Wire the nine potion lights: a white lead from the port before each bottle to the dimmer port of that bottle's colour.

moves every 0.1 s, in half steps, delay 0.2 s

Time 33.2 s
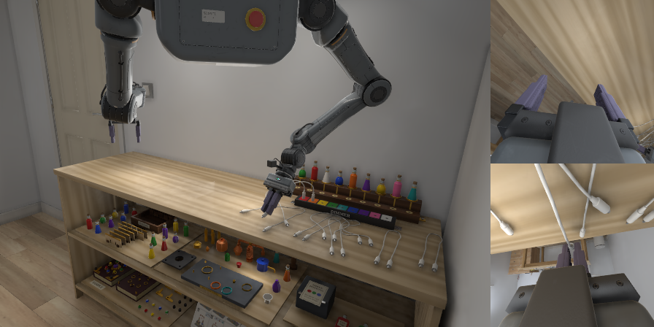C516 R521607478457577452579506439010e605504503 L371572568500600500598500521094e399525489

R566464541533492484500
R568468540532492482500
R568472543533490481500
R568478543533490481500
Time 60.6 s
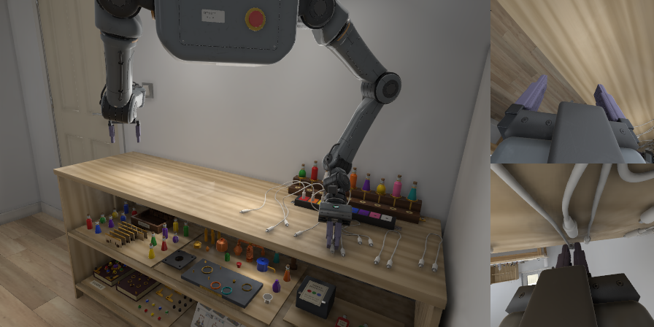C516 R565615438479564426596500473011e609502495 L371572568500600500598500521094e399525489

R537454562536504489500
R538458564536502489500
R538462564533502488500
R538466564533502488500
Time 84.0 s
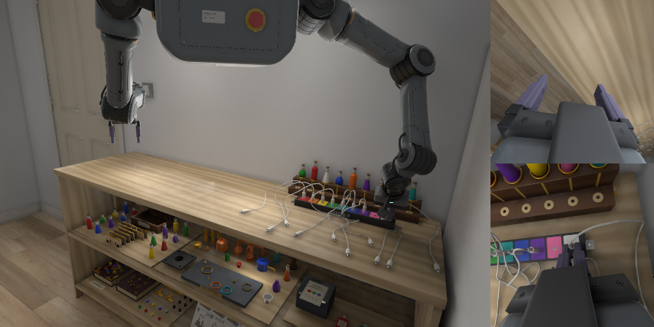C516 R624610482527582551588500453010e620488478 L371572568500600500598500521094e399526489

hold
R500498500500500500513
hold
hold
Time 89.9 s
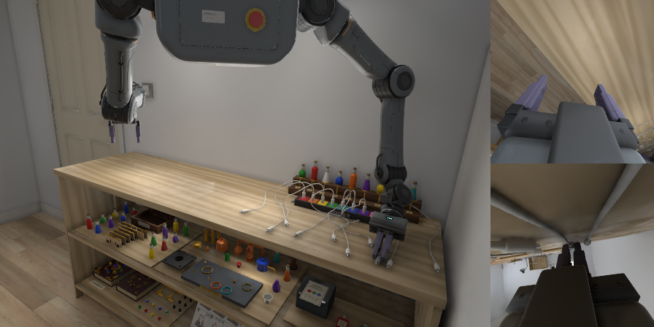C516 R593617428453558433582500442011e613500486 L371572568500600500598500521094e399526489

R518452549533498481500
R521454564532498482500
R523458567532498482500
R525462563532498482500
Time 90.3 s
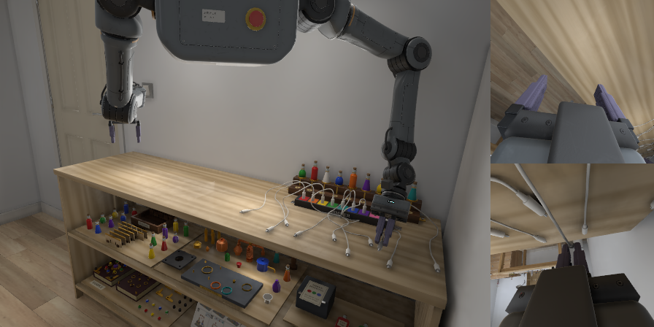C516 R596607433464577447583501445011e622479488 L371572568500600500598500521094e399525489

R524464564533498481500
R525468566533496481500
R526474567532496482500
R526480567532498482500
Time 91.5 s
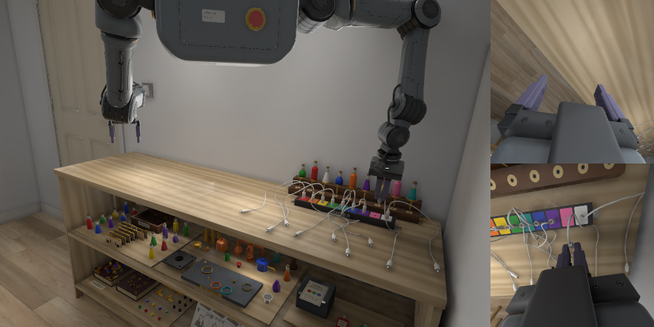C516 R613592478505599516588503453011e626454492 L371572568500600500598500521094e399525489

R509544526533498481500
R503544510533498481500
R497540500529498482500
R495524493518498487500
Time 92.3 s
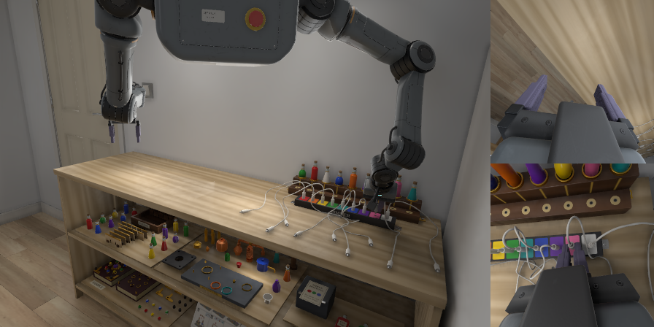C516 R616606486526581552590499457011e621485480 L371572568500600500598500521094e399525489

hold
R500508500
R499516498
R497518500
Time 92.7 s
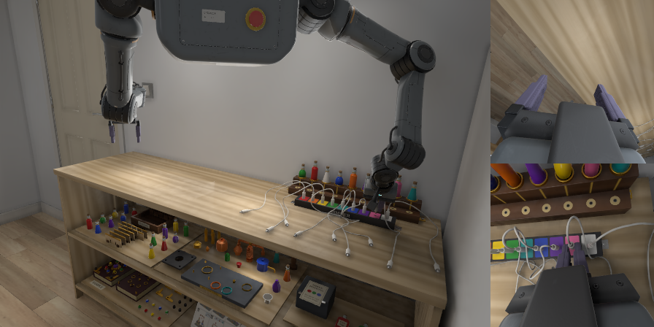C516 R616606486525582552590500457011e621485480 L371572568500600500598500521094e399525489

R499516498
R498516497
R495518496498500501500
R495520496
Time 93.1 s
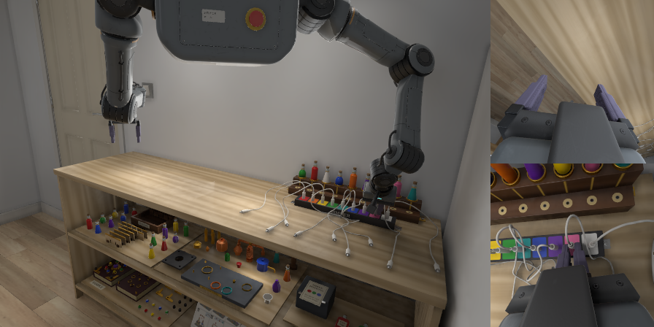C516 R616609486525581553590500457011e620488479 L371572568500600500598500521094e399525489

R495522496
hold
hold
R498508497
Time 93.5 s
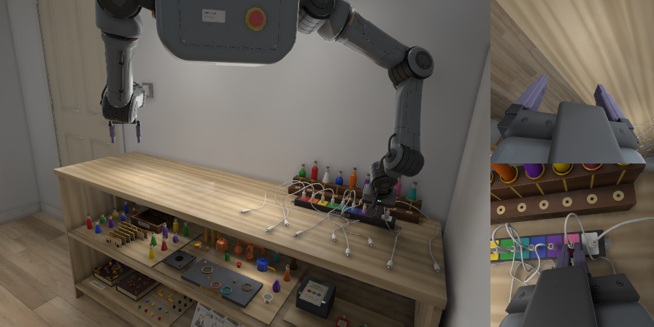C516 R616610486526580554590500456011e619490478 L371572568500600500598500521094e399525489

R499500498
R500498500
hold
hold
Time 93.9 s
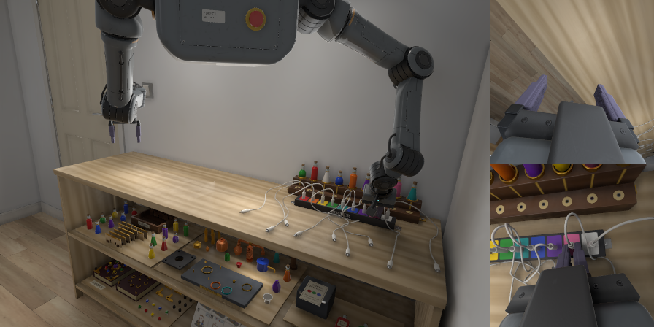C516 R616610486525581553590500456011e619489479 L371572568500600500598500521094e399525489

R500498500500500500513
hold
hold
hold
hold
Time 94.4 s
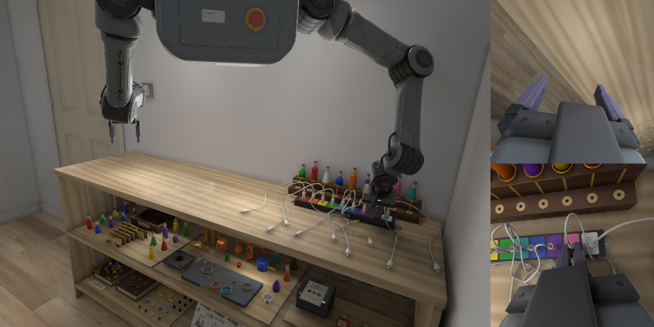C516 R616610486525582552590500457011e620488479 L371572568500600500598500521094e399525489

hold
R495488493493502505500
R485466486482506516500
R464450491475508523500
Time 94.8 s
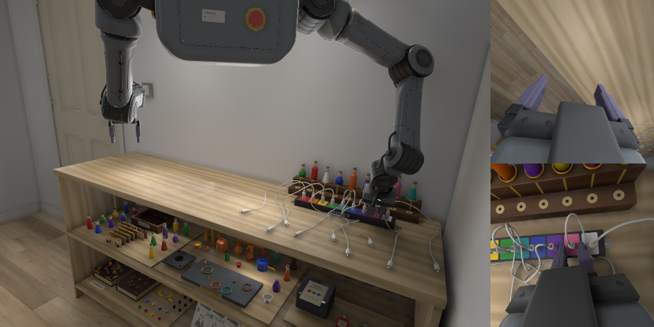C516 R616610486525582552590500456024e620488479 L371572568500600500598500521094e399525489

R434450508471508525500
R408458519469508525500
R397466525469508525500
R395480521471508525500
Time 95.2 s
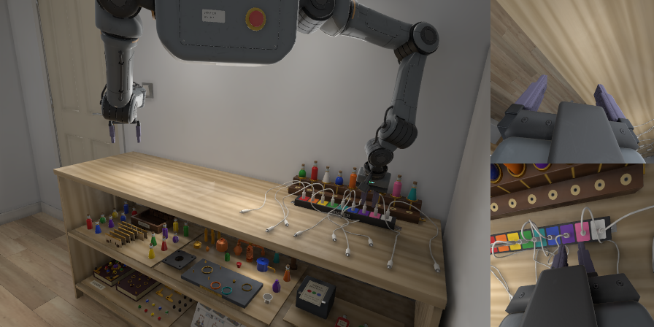C516 R605600486513593534587506450024e625472487 L371572568500600500598500521094e399525489

R392494518471510525500
R391506516470510527500
R390512515469508525500
R390516515469508525500
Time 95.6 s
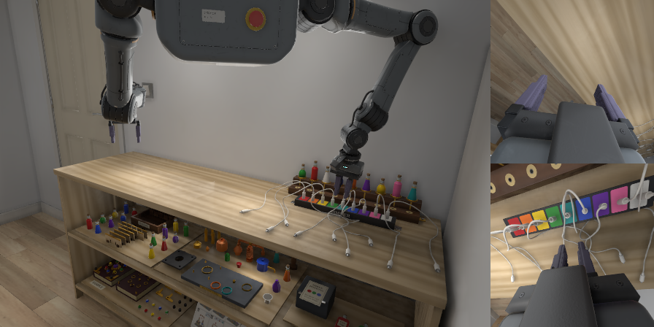C516 R582596490497599512581510442024e625462492 L371572568500600500598500521094e399525489

R389518513469508525500
R391518512470508524500
R390516515470510524500e473574527
R390514515470510524500
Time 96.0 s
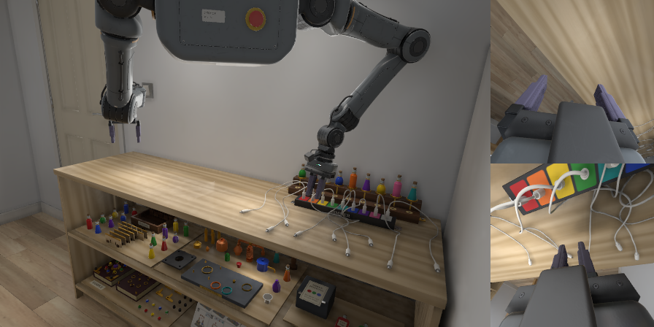C516 R558600493478597490576510435024e623472495 L371572568500600500598500521094e399525489

R390514515471508525500
R391514512471508525500
R391512512470510524500
R390510515470510524500
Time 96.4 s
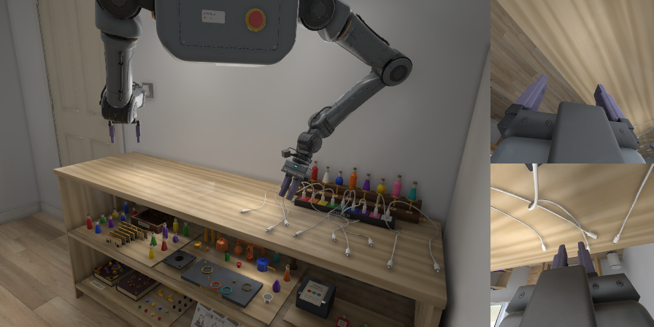C516 R534603496459587472569509428024e616489500 L371572568500600500598500521094e399526489

R390512515470508524500
R403518513470508524500
R425524509471510525500
R455528505478508518500
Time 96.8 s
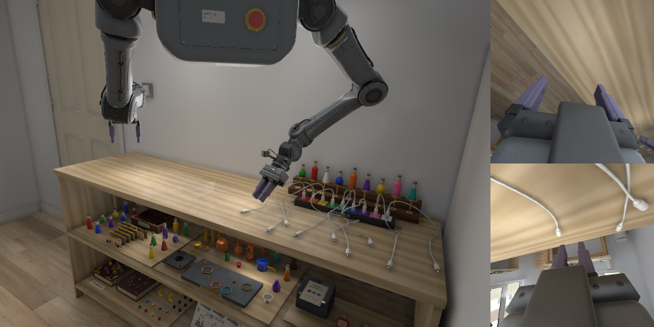C516 R510606499443570457563504422024e603505506 L371572568500600500598500521094e399526489

R481526501491504509500
R496516501
hold
R503502500
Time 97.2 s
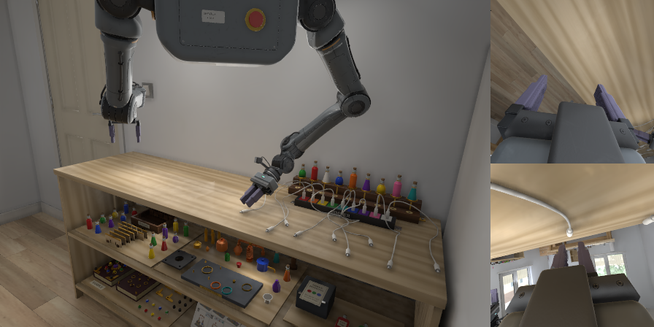C516 R501611500433557452559500419024e591515508 L371572568500600500598500521094e399526489

hold
hold
hold
R500514500
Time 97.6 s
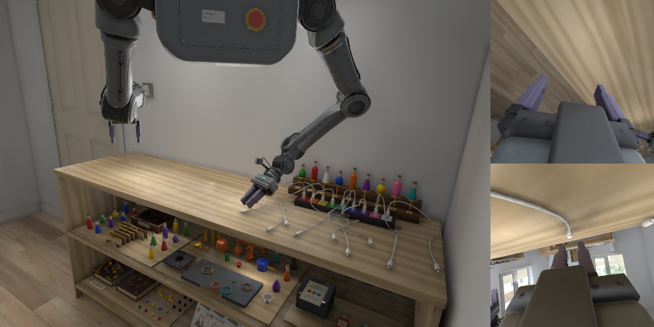C516 R502612500433557452558500419024e591516507 L371572568500600500598500521094e399526489

R502528499
R502528499500498500500
R502522499
hold
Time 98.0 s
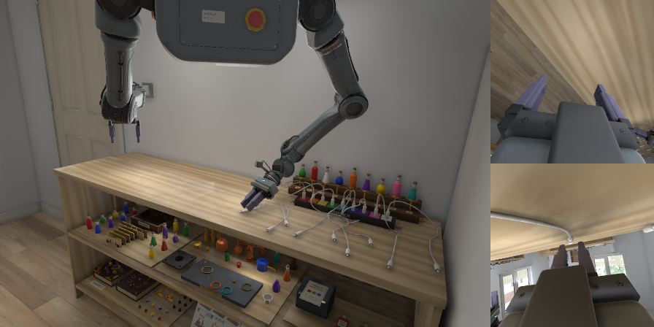C516 R502616500433557452559500419024e589517507 L371572568500600500598500521094e399526489

hold
hold
R500500500500500500477
hold
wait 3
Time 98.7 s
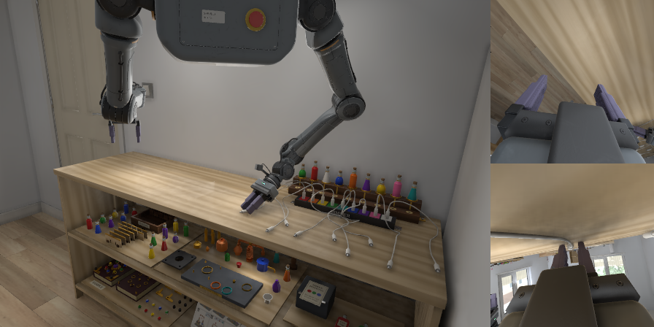C516 R502618500434557452559500419024e587518508 L371572568500600500598500521094e399526489

hold
hold
hold
R502486503507498495500
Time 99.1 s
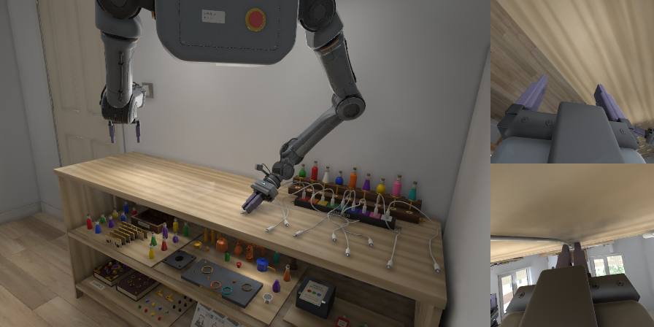C516 R502618500434557452559500419010e587518508 L371572568500600500598500521094e399526489

R505458507518492487500
R524438517527488483500
R547430531529488482500
R562432542529488482500
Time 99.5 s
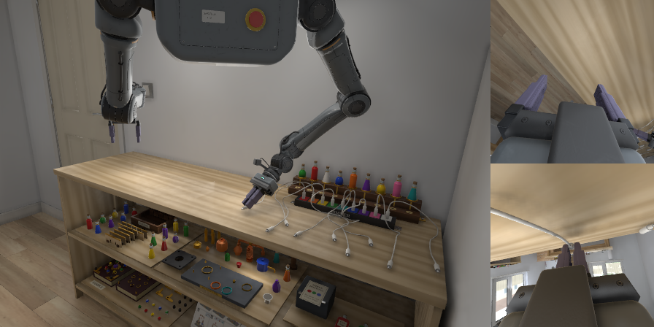C516 R503612501440566455563504422010e591515508 L371572568500600500598500521094e399526489

R564434545529486482500
R565436542529486482500
R564436545529488482500
R568442543529488482500
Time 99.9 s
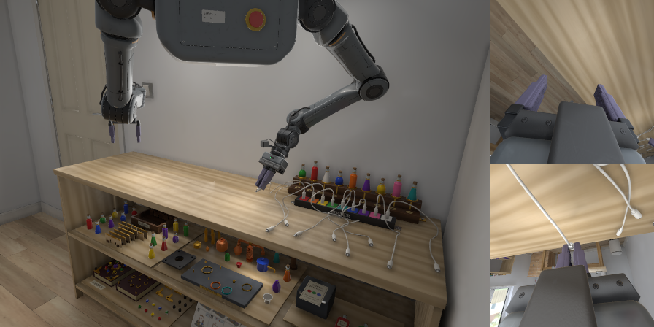C516 R516597510454582467571511430010e605501509 L371572568500600500598500521094e399526489

R569450544529486482500
R571460548529486482500
R573470551529488482500
R577480548529488482500
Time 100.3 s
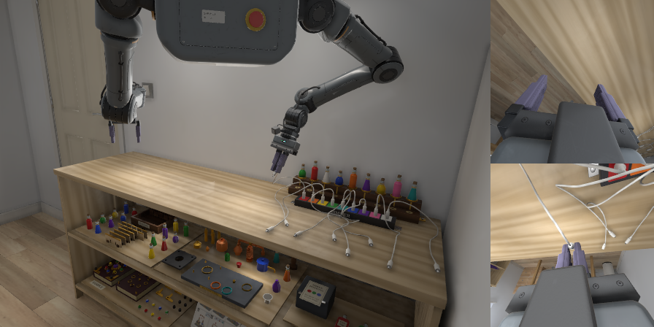C516 R532584520469593483579515441010e614486508 L371572568500600500598500521094e399526489

R579488549530488481500
R581494551530486481500
R579496552529486482500
R573506546530488483500
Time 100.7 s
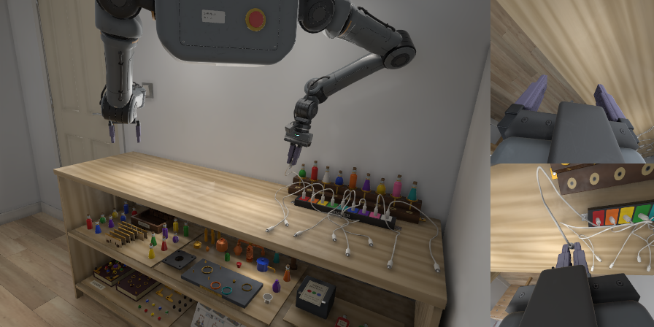C516 R549580531484599502587516453010e619475505 L371572568500600500598500521094e399526489

R564524541530488483500
R553542533530488481500
R544560527530488481500
R532568517532488482500
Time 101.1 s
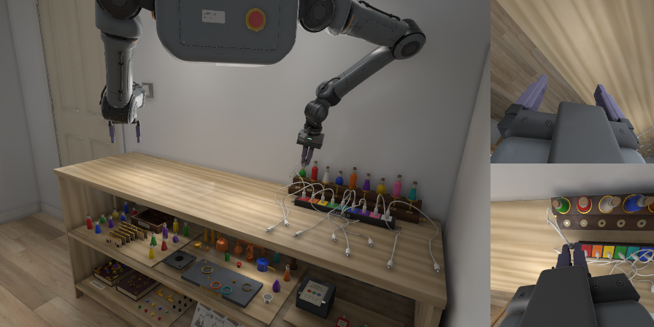C516 R564583541496597523593513465010e622467500 L371572568500600500598500521094e399526489

R519568509532488482500
R508564501530488481500
R499562496530488481500e470586492
R497548492524490485500e471572494
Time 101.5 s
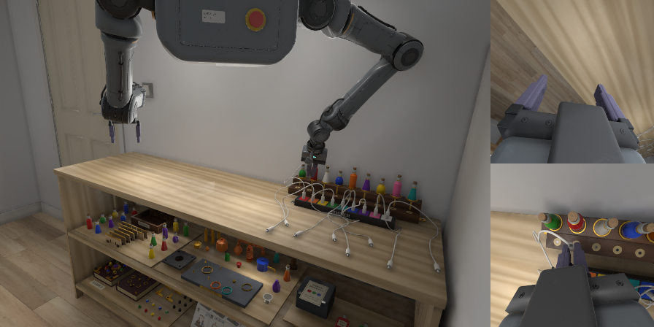C516 R571598545506589545597505476010e621477498 L371572568500600500598500521094e399526489

R496522498
R499506498
hold
hold
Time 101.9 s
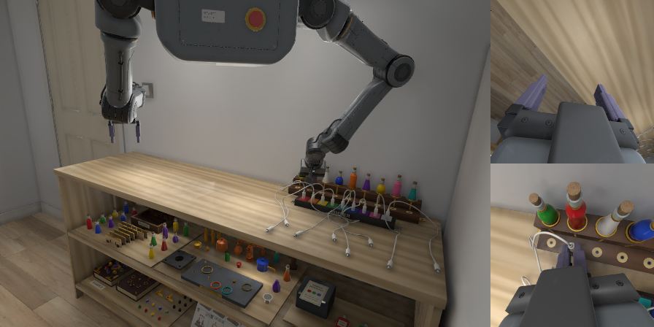C516 R571605544511582557598500482010e616490497 L371572568500600500598500521094e399525489

hold
hold
hold
R497500500
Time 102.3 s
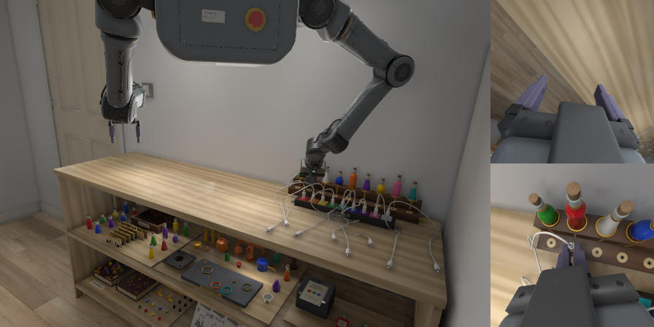C516 R571605544511582557598500482010e616490497 L371572568500600500598500521094e399525489

hold
hold
hold
R501510502
R501518502
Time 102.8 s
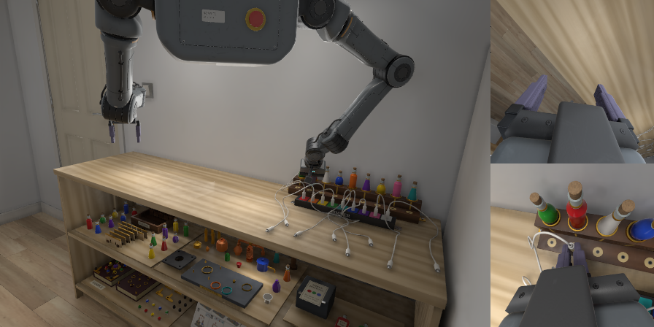C516 R570605544510582556598500482010e616490497 L371572568500600500598500521094e399525489

R499518498
R500516497
R499516496
R498518494500498500500
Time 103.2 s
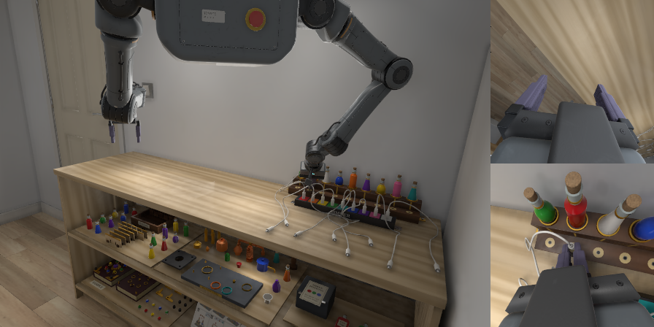C516 R571608544511582557598500482011e615492497 L371572568500600500598500521094e399525489

R498518494
R498516494
R498514494
R498512494
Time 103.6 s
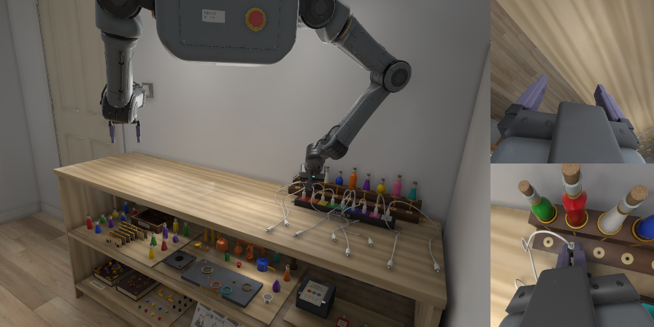C516 R571610544511581558598500482011e614495496 L371572568500600500598500521094e399525489

R498506497
R497500500
R498498501
hold
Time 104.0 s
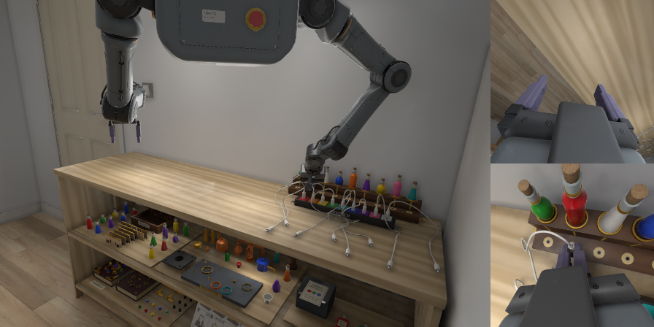C516 R571610544511581558598500482011e614495496 L371572568500600500598500521094e399525489

hold
R498498501501500502513
hold
R498498501500500500500
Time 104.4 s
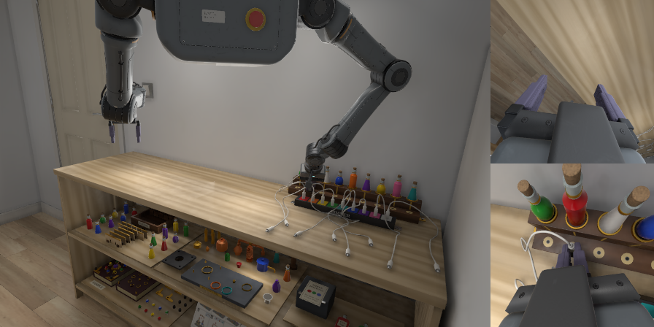C516 R571610544510582557598500482011e614494497 L371572568500600500598500521094e399525489

hold
hold
hold
R500488493492500503500
R496468481477502506500
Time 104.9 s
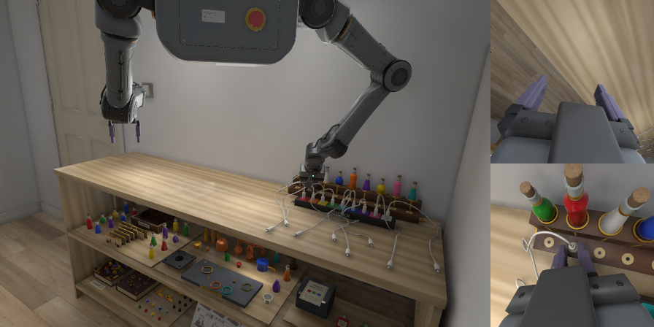C516 R571610544510581557598500482024e614494497 L371572568500600500598500521094e399525489

R501448470466502507500
R501436457463502510500
R504432448463502510500
R504436440463502510500
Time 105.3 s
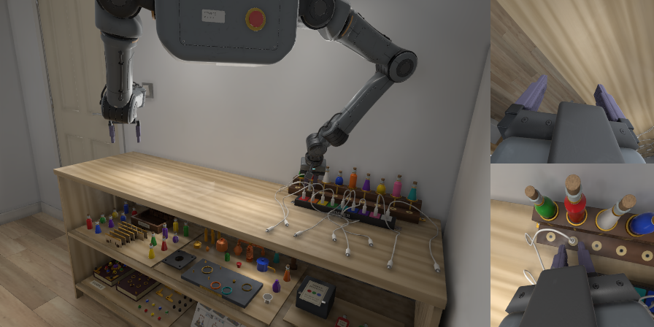C516 R570604540507589544598501481024e619484498 L371572568500600500598500521094e399525489

R505448435461504508500
R506464427461504508500
R503484419463502510500
R503504414463502510500
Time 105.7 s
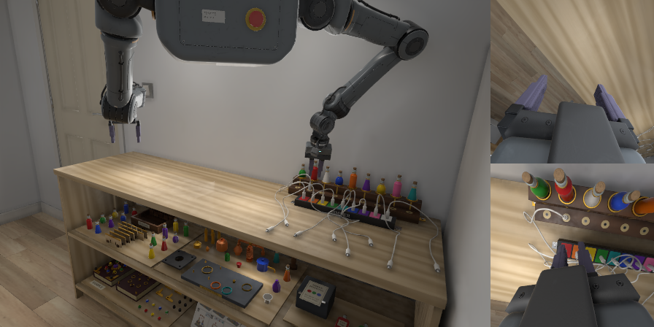C516 R571590527502598518598502479024e623467498 L371572568500600500598500521094e399525489

R502516410461502508500
R504520409461502508500
R504522409463504510500
R502524410463502510500
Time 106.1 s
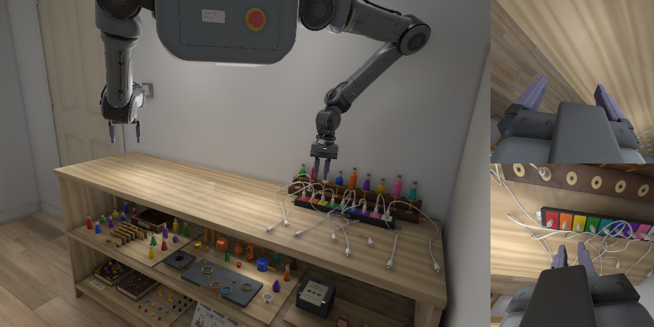C516 R571589509495599490597503476024e624465498 L371572568500600500598500521094e399525489

R502526410464502508500
R500530411464502508500
R501532413463502510500
R503532414463502510500
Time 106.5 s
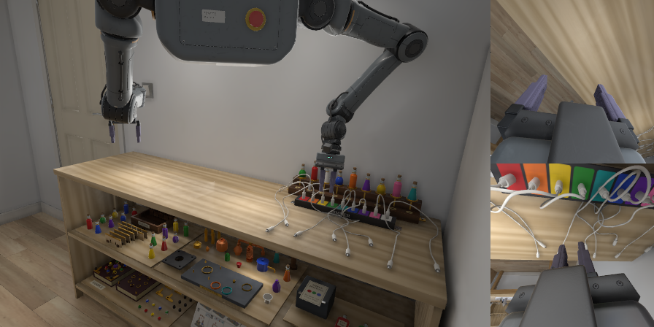C516 R572595489488592463596503474024e622471498 L371572568500600500598500521094e399525489

R503534414464502508500e479556505
R501534416464502508500
R502536427464502508500
R502538444464502508500
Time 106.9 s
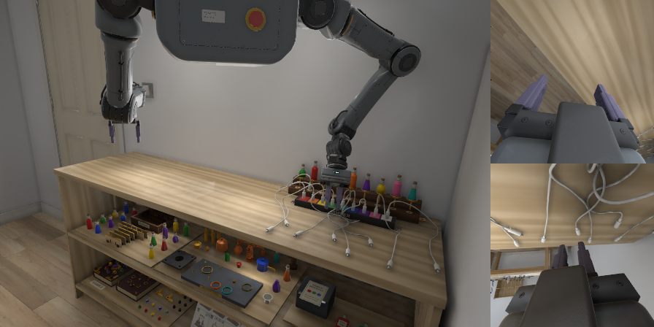C516 R572602469481577440596502471024e619483498 L371572568500600500598500521094e399525489

R501536470473502507500
R499528488487502502500
R502516499497500500500
hold
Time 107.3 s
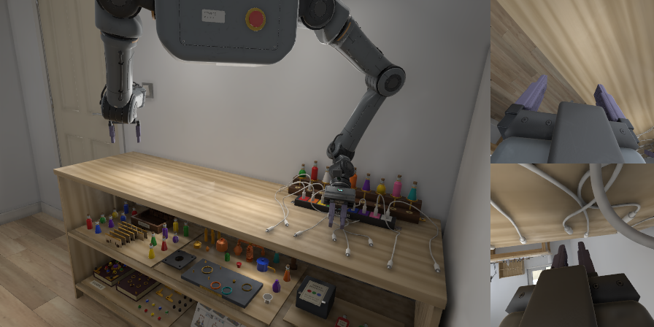C516 R572610457475558423595501469024e610499499 L371572568500600500598500521094e399525489

R501502502
hold
hold
R498504501500486500500
R498508501500474500500
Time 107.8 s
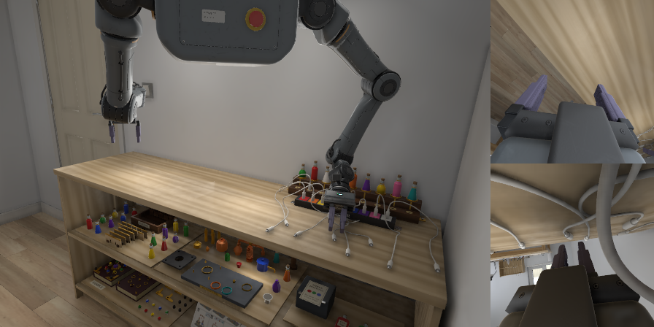C516 R573612457475557422595500469024e608501499 L371572568500600500598500521094e399525489

R497514502500480500500
R501518502
R502518499
R500514500
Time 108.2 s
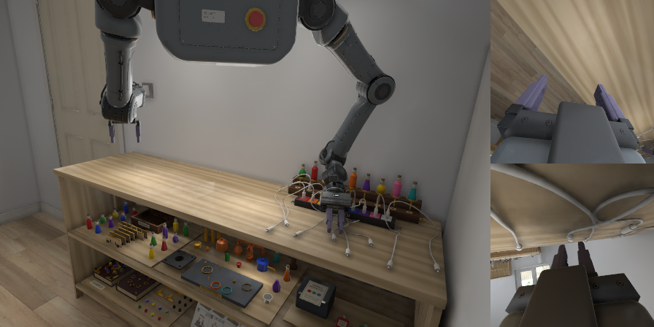C516 R572614457484557420598500481024e605505501 L371572568500600500598500521094e399525489

hold
R500502500
hold
hold
